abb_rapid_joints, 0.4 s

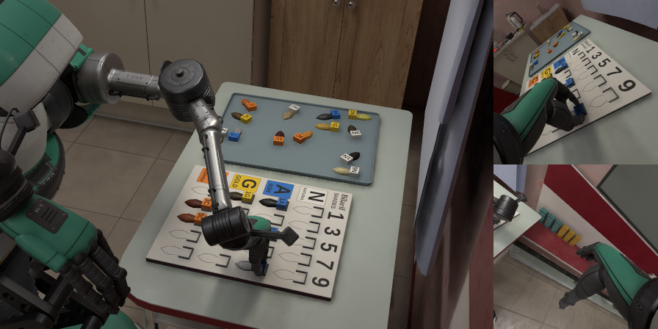R joints 142 83 -74 113 -84 104 -148, 420 -350 329, 0 0 -100, 100 0 0, 96, tips 15 -12 123, 21 106 124, 4 106 125, -13 107 122, -28 104 102. L joints 115 -1 -107 67 84 -111 155, 576 18 32, 12 4 -99, 0 -100 -4, 13, tips 15 -27 125, 15 -65 126, 7 -45 63, -10 -43 56, -22 -41 51. Torso joints 137. Base. Camera 752 -830 950, -19 76 -62, 97 26 2
T_ROB_R: MoveAbsJ [141.8,82.5,-74.1,113.5,-84.0,103.8,-148.3], vmax, fine, tool0;
T_ROB_R: g_MoveTo 96.0;
T_ROB_R: Set_thumb [15.0,-12.0,123.1];
T_ROB_R: Set_index [21.1,105.6,124.2];
T_ROB_R: Set_middle [4.0,106.3,125.3];
T_ROB_R: Set_ring [-12.5,106.7,121.6];
T_ROB_R: Set_little [-28.1,104.4,102.2];
T_ROB_L: MoveAbsJ [115.3,-1.1,-107.5,67.3,83.5,-110.9,155.5], vmax, fine, tool0;
T_ROB_L: g_MoveTo 12.6;
T_ROB_L: Set_thumb [14.6,-27.2,124.8];
T_ROB_L: Set_index [15.0,-65.0,126.0];
T_ROB_L: Set_middle [6.9,-44.6,63.2];
T_ROB_L: Set_ring [-9.9,-43.3,55.6];
T_ROB_L: Set_little [-21.7,-41.5,50.7];
Set_torso [137.4];
Set_base [0.0,0.0,0.0];

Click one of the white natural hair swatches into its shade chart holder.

T_ROB_R: MoveAbsJ [141.9,82.4,-74.1,113.4,-84.0,103.9,-148.2], vmax, fine, tool0;
T_ROB_L: MoveAbsJ [119.1,2.8,-108.2,71.7,84.9,-110.2,152.9], vmax, fine, tool0;
T_ROB_L: g_MoveTo 17.0;
T_ROB_L: Set_thumb [14.6,-24.2,124.3];
T_ROB_L: Set_index [15.0,-69.1,125.0];
T_ROB_L: Set_middle [6.4,-43.1,71.0];
T_ROB_L: Set_ring [-9.8,-41.0,61.5];
T_ROB_L: Set_little [-21.3,-40.0,55.5];
Set_base [0.1,0.0,0.0];
